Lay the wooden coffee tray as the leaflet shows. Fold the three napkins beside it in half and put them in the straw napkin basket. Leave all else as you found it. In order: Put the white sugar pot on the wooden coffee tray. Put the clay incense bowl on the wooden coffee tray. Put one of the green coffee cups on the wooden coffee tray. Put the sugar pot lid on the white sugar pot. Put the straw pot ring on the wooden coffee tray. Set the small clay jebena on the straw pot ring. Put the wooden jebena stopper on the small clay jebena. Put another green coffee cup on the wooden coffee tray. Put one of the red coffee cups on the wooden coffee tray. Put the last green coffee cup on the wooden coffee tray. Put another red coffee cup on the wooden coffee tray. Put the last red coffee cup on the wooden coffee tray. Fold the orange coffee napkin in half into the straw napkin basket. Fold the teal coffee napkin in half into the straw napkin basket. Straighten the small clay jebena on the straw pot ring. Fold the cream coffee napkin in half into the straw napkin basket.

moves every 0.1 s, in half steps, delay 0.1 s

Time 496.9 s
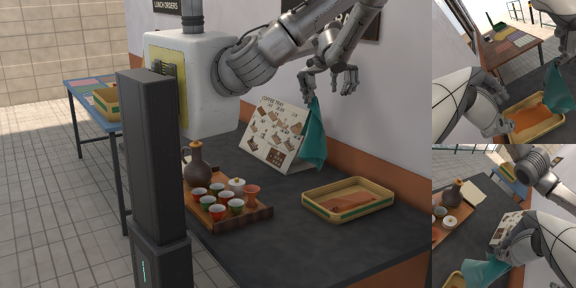C521 R579601617508600504454500589000t518545635i526552635m506552636r489551632e602494528 L613601647485598492454500589039t514477634i525422636m507422635r489421631e532576675

Rt502520492
Rt502520492
Rt502520492
Rt502520492
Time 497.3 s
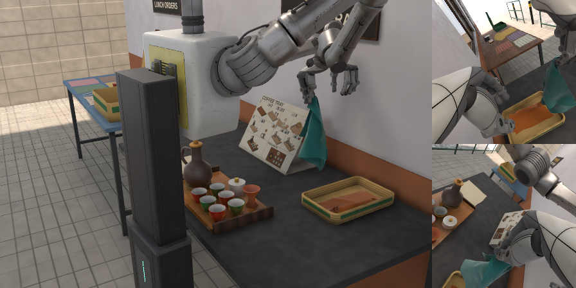C521 R579601617508600504454500589000t518545635i526552635m506552636r489551632e602494528 L613601647485598492454500589039t514477634i525422636m507422635r489421631e532576675

Rt502520492
Rt502520492
Rt502520492
Rt502520492
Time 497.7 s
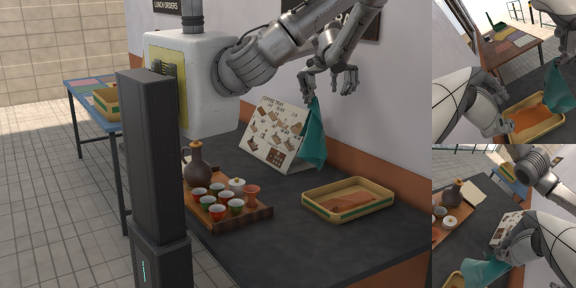C521 R579601617508600504454500589000t518545635i526552635m506552636r489551632e602494528 L613601647485598492454500589039t514477634i525422636m507422635r489421631e532576675

Rt502520492
Rt502520492
Rt502520492
Rt502520492
Rt502520492
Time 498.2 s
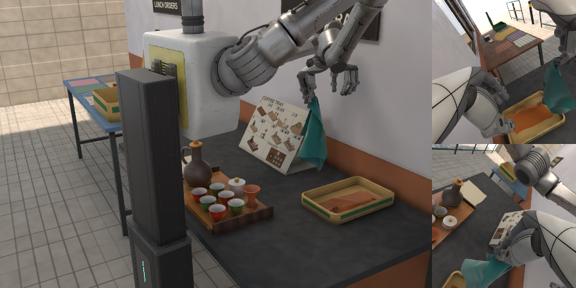C521 R579601617508600504454500589000t518545635i526552635m506552636r489551632e602494528 L613601647485598492454500589039t514477634i525422636m507422635r489421631e532576675

Rt502520492
Rt502520492
Rt502520492
Rt502520492
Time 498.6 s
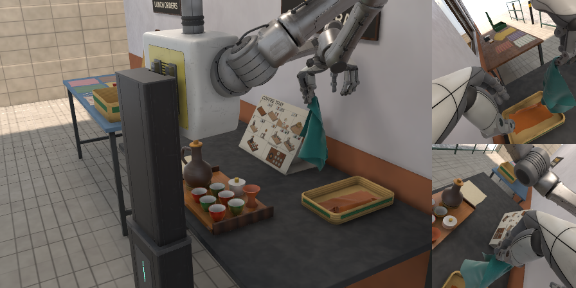C521 R579601617508600504454500589000t518545635i526552635m506552636r489551632e602494528 L613601647485598492454500589039t514477634i525422636m507422635r489421631e532576675

Rt502520492 L496500499
R495498497497500505500t502520492 L491506499499500503500
R493496498493500511500t502520492 L485514501497502505500
R492492496491500518500t502520492 L481522500496502508500
R491490497490500520500t502520492 L475528502496500508500
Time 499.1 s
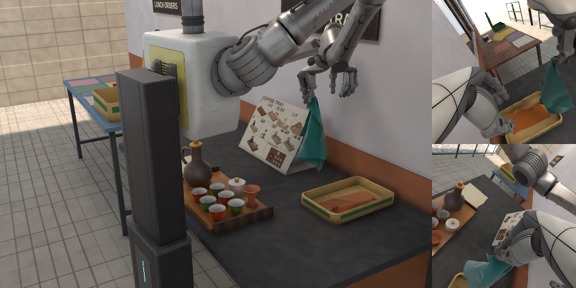C521 R578601617502600501454500589000t518545635i526552635m506552636r489551632e601493530 L612603647482598491455500589039t514477634i525422636m507422635r489421631e531577675

R490492495487500523500t502520492 L473534501495500510500
R487492494486500526500t502520492 L471538501494500513500
R489492493486500528500t502520492e491498537 L472540497494500513500
R489492493486500528500t502520492e504512526 L473540496494500513500
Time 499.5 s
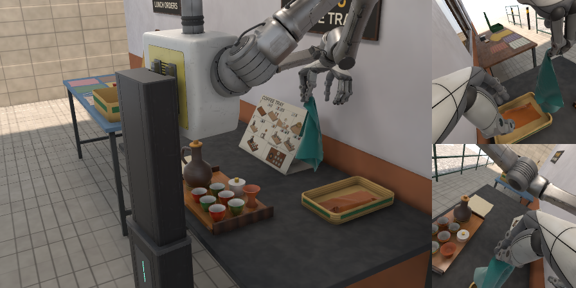C521 R575599616484598492454500589000t518545635i526552635m506552636r489551632e596488536 L606611647474596487454500589039t514477634i525422636m507422635r489421631e529581676

R491494492484500527500t502520492e511520521 L474540492494500513500
R490494491484500527500t502520492e513524521 L475542489494500515500
R489494491486500528500t502520492e512524523 L477540489492500515500
R489494493486500528500t502520492e515528520 L479540488492500515500
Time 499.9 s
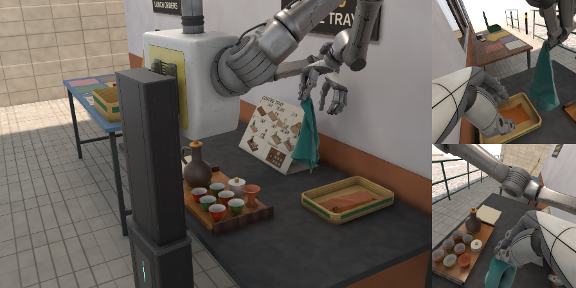C521 R573598614465592481454500589000t518545635i526552635m506552636r489551632e597491539 L601620646465592483454500589039t514477634i525422636m507422635r489421631e527587675

R487494494486500528500t502520492e520536516 L478540484492500513500
R487494494486500528500t502520492e525542513 L479542482492500515500
R489494493486500528500t502520492e528544508 L480542484492500515500
R489494493486500528500t502520492e529548505 L482540483494500515500
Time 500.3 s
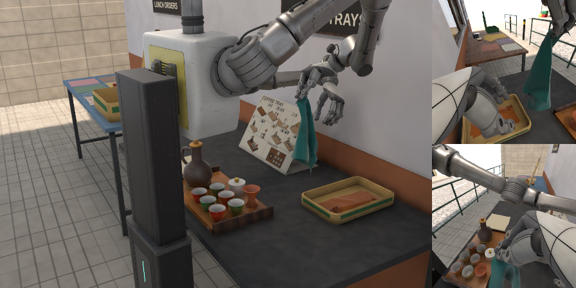C521 R570596612448581473454500589000t518545635i526552635m506552636r489551632e601497542 L597629643455586477454500589039t514477634i525422636m507422635r489421631e527592672

R489496491486500528500t502520492e528552503 L481542481492500515500
R489496493486500526500t502520492e528552501 L480538484492500513500
R489496493487502523500t502520492e527550497 L482532485493500511500
R490496495489502518500t502520492e522544497 L485526488497500509500
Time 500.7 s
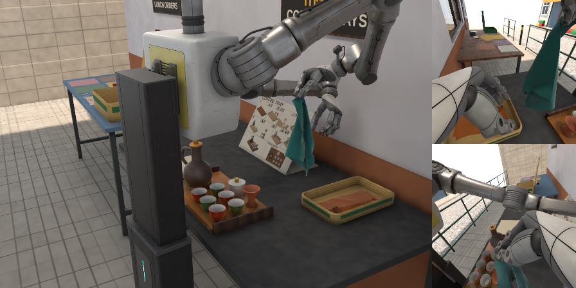C521 R568595611433566465454500589000t518545635i526552635m506552636r489551632e607506541 L593637639447580472454500589039t514477634i525422636m507422635r489421631e527596668

R490496495494500515500t502520492e516538499 L487520492498500507500
R492496496497500509500t502520492e513528500 L489512493497500505500
R495498497497500505500t502520492 L492504496
Rt502520492
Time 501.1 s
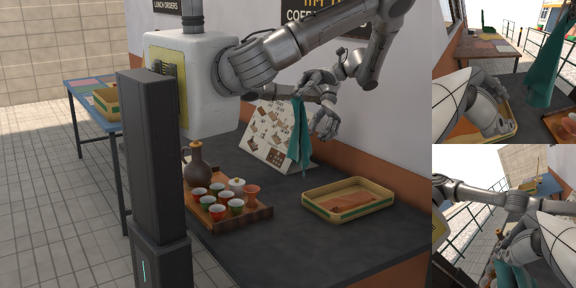C521 R567594610427558462454500589000t518545635i526552635m506552636r489551632e610513539 L592641637443577471454500589039t514477634i525422636m507422635r489421631e528598666

Rt502520492
Rt502520492
Rt502520492
Rt502520492
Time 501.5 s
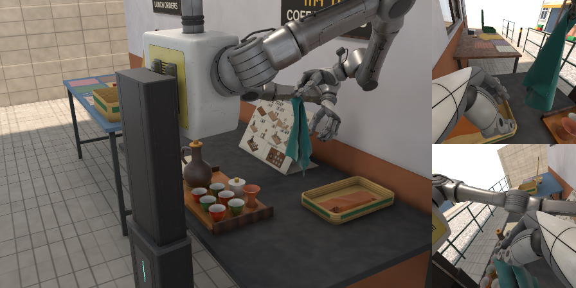C521 R567594610427557462454500589000t518545635i526552635m506552636r489551632e610513540 L592641637443577471454500589039t514477634i525422636m507422635r489421631e528598666

Rt502520492
Rt502520492
Rt502520492
Rt502520492
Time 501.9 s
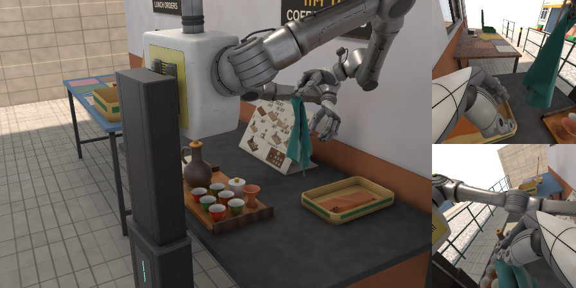C521 R567594610427557462454500589000t518545635i526552635m506552636r489551632e610513540 L592641637443577471454500589039t514477634i525422636m507422635r489421631e528598666

Rt502520492
Rt502520492
Rt502520492
Rt502520492
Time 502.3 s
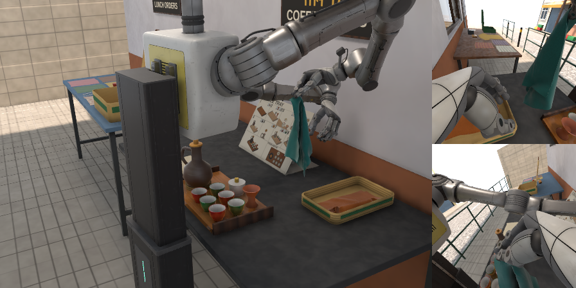C521 R567594610427557462454500589000t518545635i526552635m506552636r489551632e610513540 L592641637443577471454500589039t514477634i525422636m507422635r489421631e528598666

Rt502520492
Rt502520492
Rt502520492
Rt502520492
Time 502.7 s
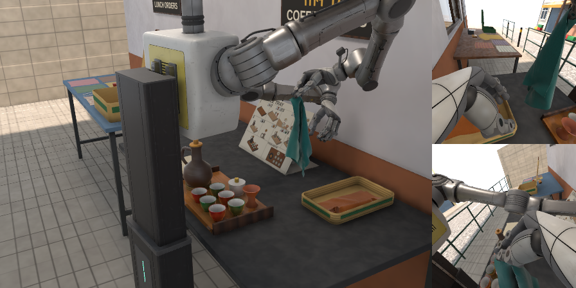C521 R567594610427557462454500589000t518545635i526552635m506552636r489551632e610513540 L592641637443577471454500589039t514477634i525422636m507422635r489421631e528598666

Rt502520492
Rt502520492
Rt502520492
Rt502520492
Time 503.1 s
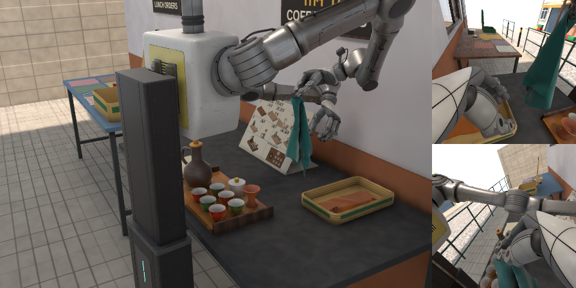C521 R567594610427557462454500589000t518545635i526552635m506552636r489551632e610513540 L592641637443577471454500589039t514477634i525422636m507422635r489421631e528598666

Rt502520492
Rt502520492
R498498501500502500500t502520492 L495496497t501496500i500504500m500503500r500503500
R500496500500508500500t502520492e506512487 L497494497500498500500i500503500m500501500r500504500
R502494499500514500500t502520492e511516471 L498492494500496500500t501491499i500505499m500502500
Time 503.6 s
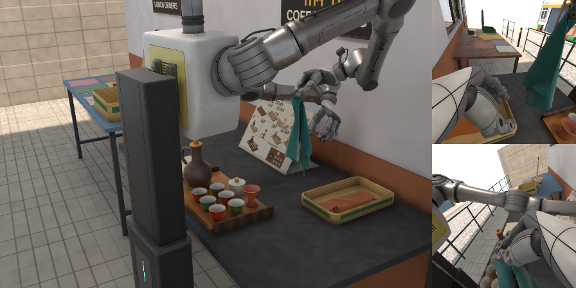C521 R567594610427557463454500589000t518545635i526552635m506552636r489551632e610513539 L592641637443577471454500589038t514476634i525423636m507422635r489422631e528598666

R504492499500520500500t502520492e514520455 L499488492500494500500t500499500i500501500m500502500r500501500
R506488500500526500500t502520492e516522446 L501484489498494501500t500496499i500504499e501492504
R506488500500530500500t502520492e515524438 L500484487498492501500t500502500i500499500
R508488499500530500500t502520492e513524437 L500482487500492500500
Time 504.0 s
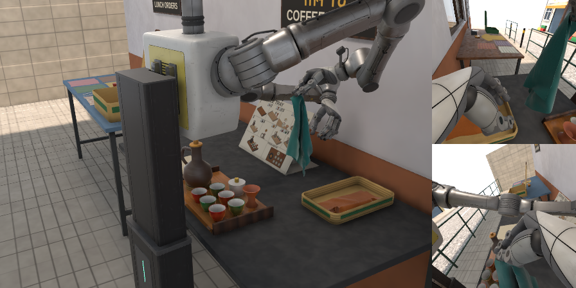C521 R568592610422557473467500594000t518545635i526552635m506552636r489551632e613516530 L592639636444576468451500587029t515471634i525427635m507425635r489425631e527599667

R509486501500532500500t502520492e509522438 L500484487500490500500
R507486502500532500500t502520493 L501482489498490501500
R505486503502532499500t502520493 L501484489498490501500
R505486503502532499500t502520493 L501484489499492503500
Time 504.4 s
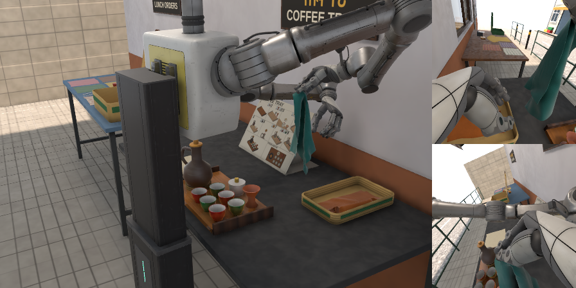C521 R570590611418557491489500599000t518545635i526552635m506551636r489551632e614519516 L593636633446576465446500584030t515472634i525426635m507426635r489425631e525600668

R507488502500532500500t502520492 L500484487499492503500
R506488500500532500500t502520492 L502482487498490501500
R505486503500532500500t502520492 L501484489500490500500
R505486503500532500500t502520492 L501484489500492500500
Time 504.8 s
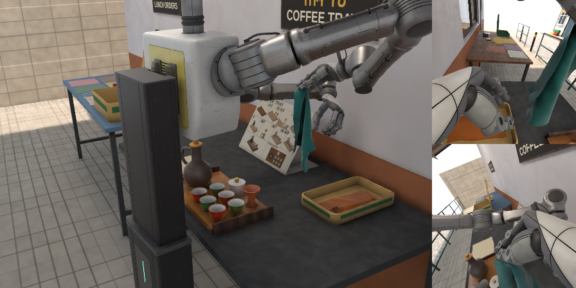C521 R572588613418557510512500599000t518546635i526552635m506551636r489551632e613521505 L594633630447575460440500580030t515472634i525426635m507426635r489425631e524601669

R503488503500532500500t502520492 L501484489498492501500
R503488501500530500500t502520492 L501484489498492501500
R503488501500526500500t502520492 L499486492498492501500
R503490501500522500500t502520492 L500488494500494500500
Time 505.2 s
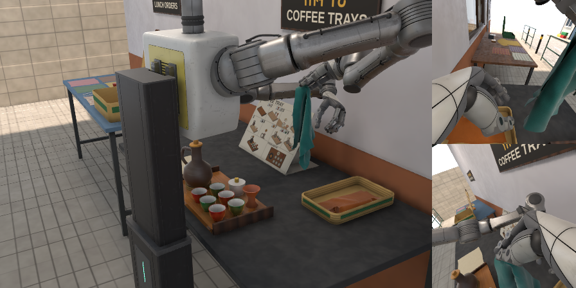C521 R574585614423557528535500594000t518546635i526552635m506551636r489551632e612525494 L595630628449575457435500576030t515472634i525426635m507426635r489425631e522602670

R501494502501516497500t502520492 L499492496500496500500
R499496503501510497500t502520492 L497494497500496500500
R496498501500504500500t502520492
Rt502520492
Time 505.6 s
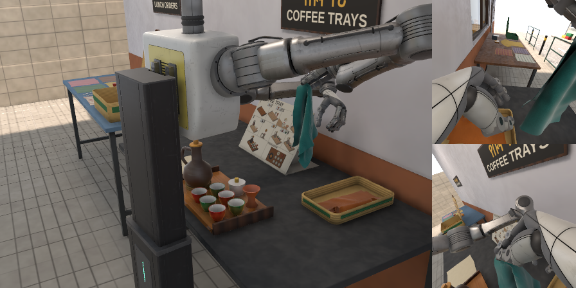C521 R575584614427558538546500589000t518546635i526552635m506551636r489551632e612531489 L596628627451574455433500574030t515472634i525426635m507426635r489425631e522602670

Rt502520492
Rt502520492
Rt502520492
Rt502520492
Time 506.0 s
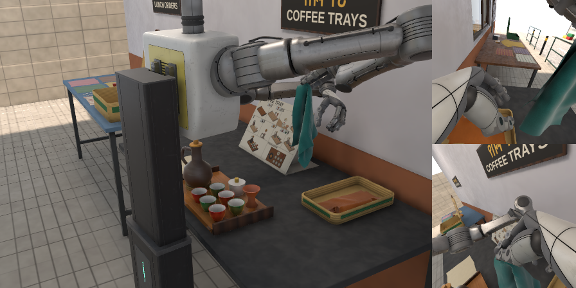C521 R575584614427557538546500589000t518546635i526552635m506551636r489551632e612531489 L596628627451574455432500574030t515472634i525426635m507426635r489425631e521602670

Rt502520492
Rt502520492
Rt502520492
Rt502520492
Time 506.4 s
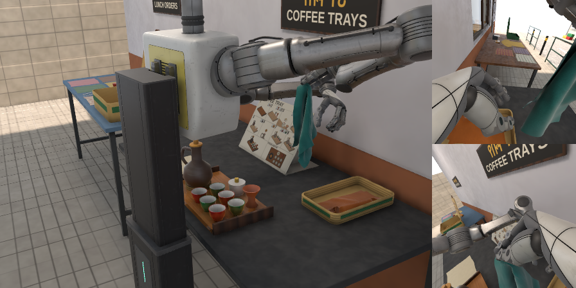C521 R575584614427557538546500589000t518546635i526552635m506551636r489551632e612531489 L596628627451574455432500574030t515472634i525426635m507426635r489425631e521602670

Rt502520492
Rt502520492
Rt502520492
Rt502520492
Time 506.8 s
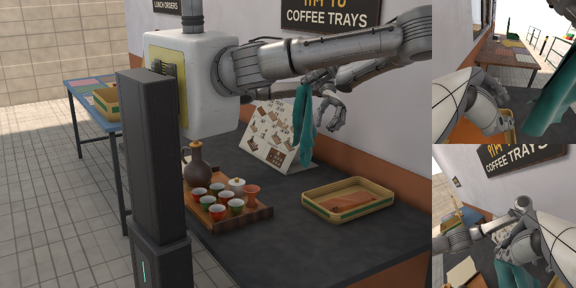C521 R575584614427557538546500589000t518546635i526552635m506551636r489551632e612531489 L596628627451574455432500574030t515472634i525426635m507426635r489425631e521602670

Rt502520492
Rt502520492 L494498496
Rt502520492 L490496491
Rt502520492 L487496487
Rt502520492 L484496484
Rt502520492 L483496480
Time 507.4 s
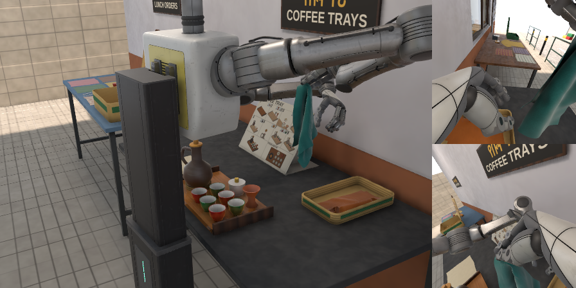C521 R575584614427557538546500589000t518546635i526552635m506551636r489551632e612531489 L595628625451574455432500574030t515472634i525426635m507426635r489425631e521603671

Rt502520492 L482496479
Rt502520492 L480496479
Rt502520492 L480496479
Rt502520492 L478496480
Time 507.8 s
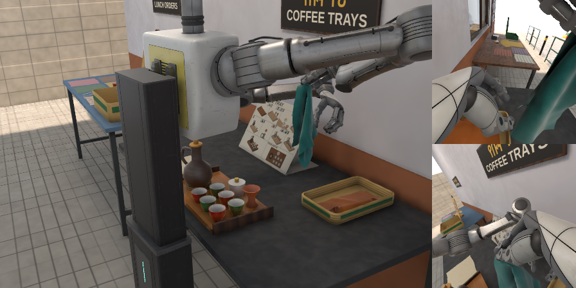C521 R575584614427557538546500589000t518546635i526552635m506551636r489551632e612531489 L592628621451575455432500574030t515472634i525426635m507426635r489425631e518606671

Rt502520492 L478498480
Rt502520492 L482498483e495514491
Rt502520492 L485498488
Rt502520492 L489498491
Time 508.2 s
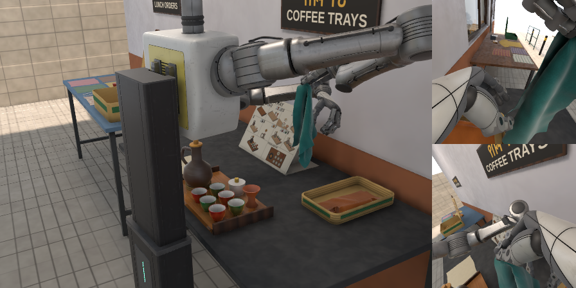C521 R575584614427557538546500589000t518546635i526552635m506551636r489551632e612531489 L588627617451575455432500574030t515472634i525426635m507426635r489425631e516609671

Rt502520492 L489498493
Rt502520492
Rt502520492
Rt502520492
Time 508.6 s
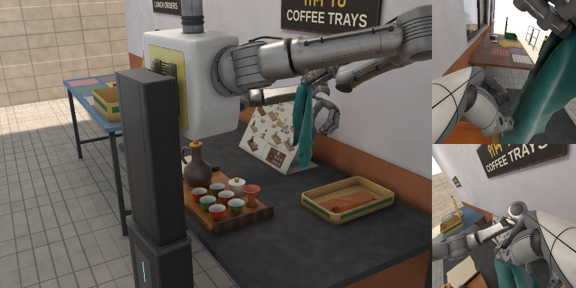C521 R575584614427557538546500589000t518546635i526552635m506551636r489551632e612531489 L587627615451574455432500574030t515472634i525426635m507426635r489425631e515610670

Rt502520492
Rt502520492
Rt502520492
Rt502520492
Rt502520492
Rt502520492
Rt502520492
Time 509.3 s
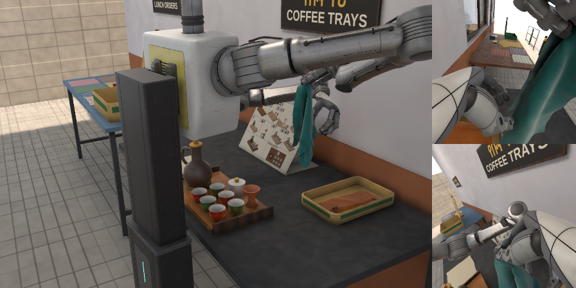C521 R575584614427557538546500589000t518546635i526552635m506551636r489551632e612531489 L587627615451574455432500574030t515472634i525426635m507426635r489425631e515610670

Rt502520492
Rt502520492
Rt502520492
Rt502520492 Lt500499500i500502500m500503500r500502500
Rt502520492 Lt500497500i500504500m500505500r500505500
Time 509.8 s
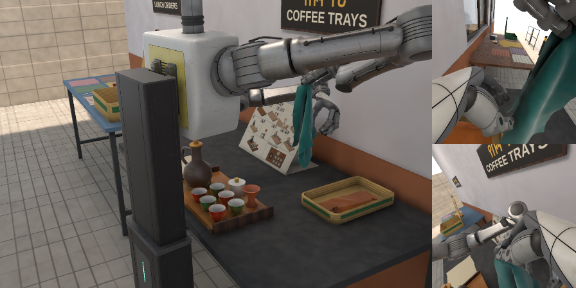C521 R575584614427557538546500589000t518546635i526552635m506551636r489551632e612531489 L587627615451574455432500574030t515472634i525426635m507426635r489425631e515610670

Rt502520492 Lt500497501m500505500
Rt502520492 Lt500497501i500504500m500505500r500505500
Rt502520492 Lt500497500i500504500m500505500r500505500
Rt502520492 Lt501495500i500504500m500505500r500505500
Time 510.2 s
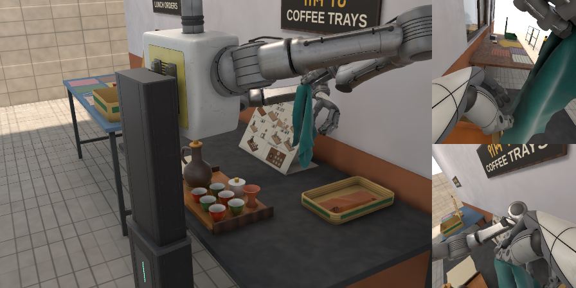C521 R575584614427557538546500589000t518546635i526552635m506551636r489551632e612531489 L587627615451574455432500574023t515469634i525430635m507431635r489430631e515610670

Rt502520492 Lt501495500i500504500m500505500r500505500
Rt502520492 Li500504500m500505500r500505500
Rt502520492 Lt501496500i500504500m500505500r500505500
Rt502520492 Lt501495500i500504500m500505500r500505500
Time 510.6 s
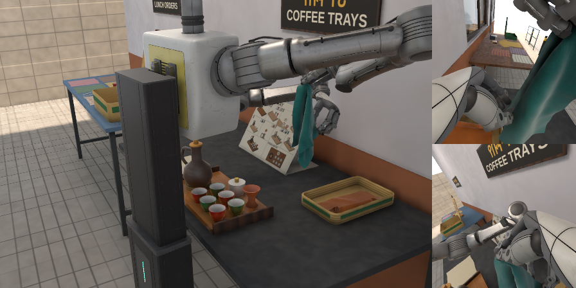C521 R575584614427557538546500589000t518546635i526552635m506551636r489551632e612531489 L587627615451574455432500574012t516464634i525435635m507437635r489436631e515610670

Rt502520492 Lt501495500i500504500m500505500r500505500
Rt502520492 Lt501495500i500505500m500505500r500505500
Rt502520492 Lt501495500i500505500m500505500r500505500
Rt502520492 Lt501496500i500505500m500506500r500505500
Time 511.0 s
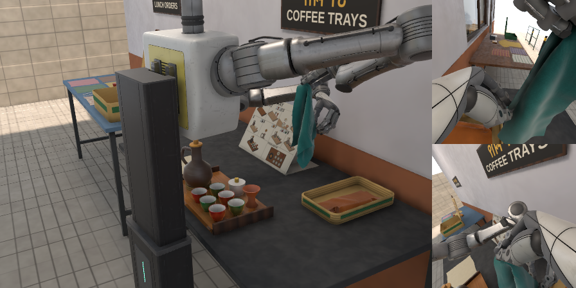C521 R575584614427557538546500589000t518546635i526552635m506551636r489551632e612531489 L587627615451574455432500574001t517459634i525440635m507444636r489442631e515610670

Rt502520492 Lt501495500i500505500r500505500
Rt502520492 Lt501494500i500506499
Rt502520492 Li500506499
Rt502520492 Lt501490497i499505498m499505497
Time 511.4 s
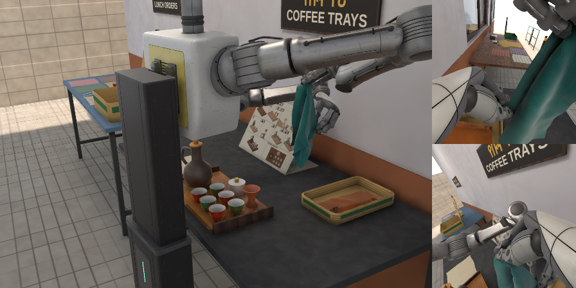C521 R575584614427557538546500589000t518546635i526552635m506551636r489551632e612531489 L587627615451574455432500574000t517458636i526444636m507446637r489448631e515610670

Rt502520492 Lt502483494i497509497m499507496
Rt502520492 Lt503476491i496512496m499508496
Rt502520492 Lt503476491
Rt502520492 Lt503476491
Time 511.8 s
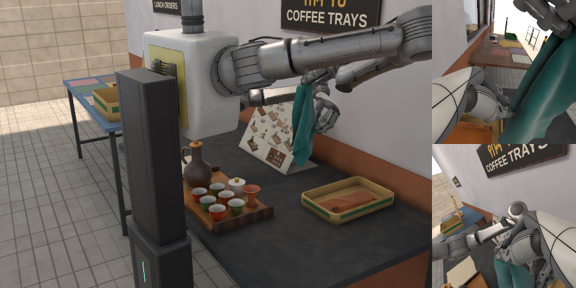C521 R575584614427557538546500589000t518546635i526552635m506551636r489551632e612531489 L587627615451574455432500574000t517458636i525447635m507447636r489449631e515610670

Rt502520492 Lt503477491
Rt502520492 Lt503477491
Rt502520492 Lt503477491
Rt502520492 Lt503477492
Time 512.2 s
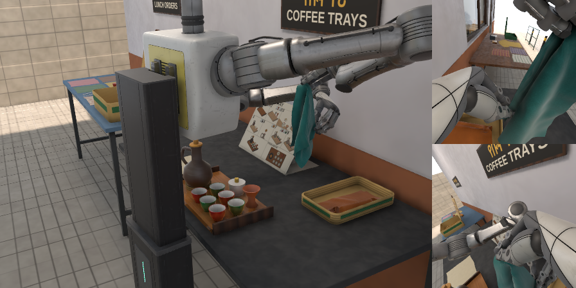C521 R575584614427557538546500589000t518546635i526552635m506551636r489551632e612531489 L587627615451574455432500574000t517457636i525447635m507448636r489449631e515610670

Rt502520492 Lt503477492
Rt502520492 Lt503477492
Rt502520492 Lt503477491
Rt502520492 Lt503477491
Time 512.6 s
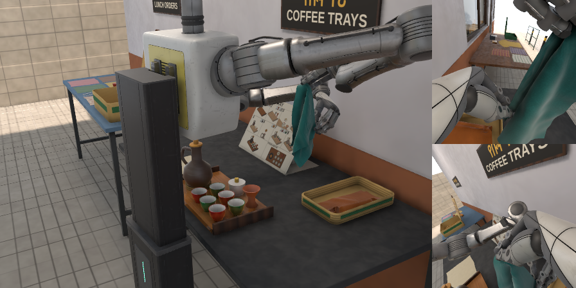C521 R575584614427557538546500589000t518546635i526552635m506551636r489551632e612531489 L587627615451574455432500574000t517457636i525447635m507448636r489449631e515610670

Rt502520492 Lt503477491
Rt502520492 Lt503477491
Rt502520492 Lt503477492
Rt502520492 Lt503477492
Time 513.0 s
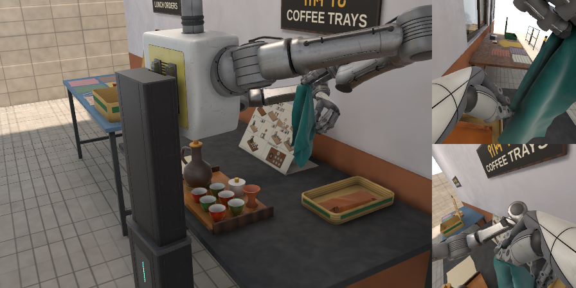C521 R575584614427557538546500589000t518546635i526552635m506551636r489551632e612531489 L587627615451574455432500574000t517457636i525447635m507448636r489449631e515610670

Rt502520492 Lt503477492
Rt502520492 Lt503477491
Rt502520492 Lt503477491
Rt502520492 Lt503477491
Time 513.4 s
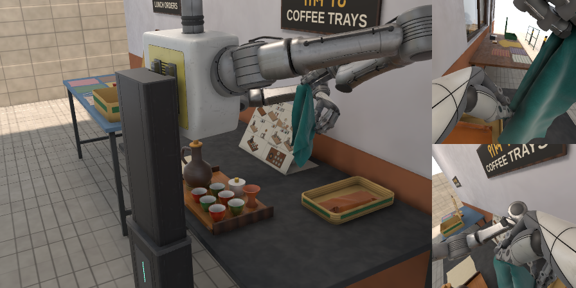C521 R575584614427557538546500589000t518546635i526552635m506551636r489551632e612531489 L587627615451574455432500574000t517457636i525447635m507448636r489449631e515610670

Rt502520492 Lt503477491
Rt502520492 Lt503477492
Rt502520492 Lt503477492
Rt502520492 L498500501t503477492
Rt502520492 Lt503477491
Rt502520492 Lt503477491
Rt502520492 L496498501t503477491
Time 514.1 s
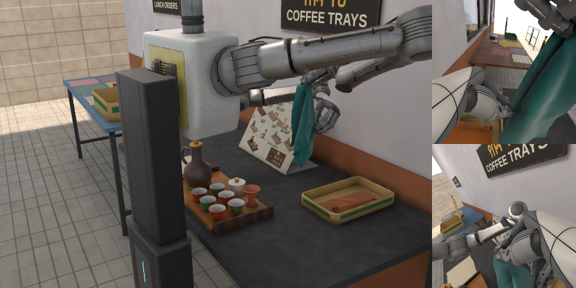C521 R575584614427557538546500589000t518546635i526552635m506551636r489551632e612531489 L587628615451574455432500574000t517457636i525447635m507448636r489449631e515610670

Rt502520492 Lt503477491
Rt502520492 Lt503477492
Rt502520492 Lt503477492
Rt502520492 Lt503477492
Rt502520492 Lt503477491
R498498501499498498500t502520492 L498496501501502497500t503477491
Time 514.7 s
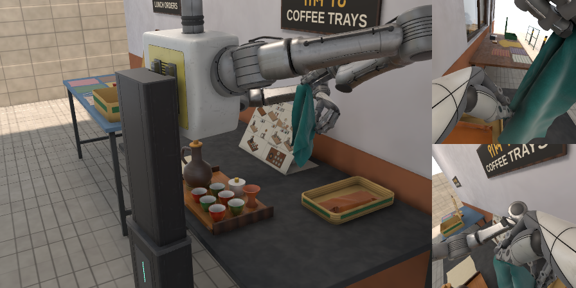C521 R575584614427557538546500589000t518546635i526552635m506551636r489551632e612531489 L587628615451574455432500574000t517457636i525447635m507448636r489449631e515610670

R500500500499494496500t502520492 L506494504504502492500t503477491
R504502499498490494500t502520492 L515490508507504489500t503477491
R508506499497486492500t502520492 L523484511512504485500t503477492
R512508498499480490500t502520492 L527480512515504480500t503477492
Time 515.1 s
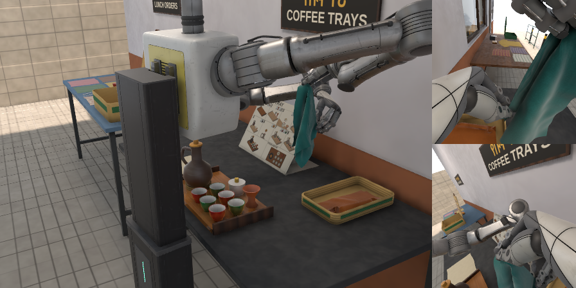C521 R576584614427559534542500591000t518546635i526552635m506551636r489551632e612527491 L589627616453578458434501575000t517457636i525447635m507448636r489449631e516608670

R514508497498476488500t502520492 L532476514518506477500t503477492
R516508497496476487500t502520492 L535476516519506475500t503477491
R516508497495476485500t502520492 L537476517519506475500t503477491
R515508495495474485500t502520492 L535478518519506475500t503477491
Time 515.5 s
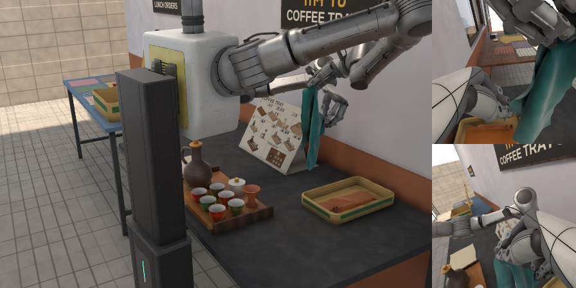C521 R580587613427565522528498596000t518546635i526552635m506551636r489551632e611517498 L597623619464588469437501578000t517457636i525447635m507448636r489449631e521601672

R515508495496474487500t502520492 L535476516519506475500t503477492
R516508497497474486500t502520492 L535476516520506477500t503478492
R514508497498474488500t502520492e505498539 L537476515519506475500t503478492
R514508497500476487500t502520492e508510531 L538474513519506475500t503478491
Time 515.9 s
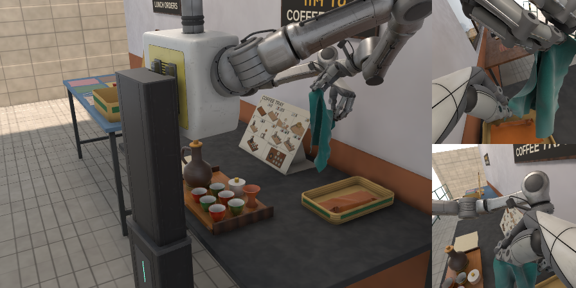C521 R584589611432573507509499600000t518545635i526552635m506551636r489551632e610511507 L606619623480597484441501581000t517456636i525446635m507448636r489449631e525594673

R516510499500474487500t502520492e511518528 L542472511519508475500t503478492
R516508499502474487500t502520492e510516530 L544466511518508473500t503478492
R516510497502474487500t502520492e509514533 L546462510516506473500t503478492
R515506499503474489500t502520492e506510532 L546458510516506473500t503478492
